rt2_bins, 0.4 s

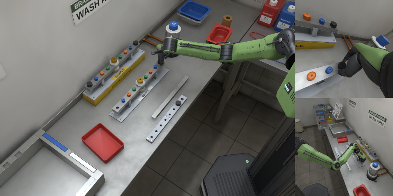R 492 -546 80, 0 0 -100, 4 -100 0, 18, tips 16 24 125, 15 68 125, 6 45 69, -10 41 62. Base. Camera 736 567 1183, -10 -61 -79, -99 14 1

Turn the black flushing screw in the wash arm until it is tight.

0 128 128 128 128 128 128 242 118 137 128 139 119 128 128 128 128 128 128 128 128 128 128
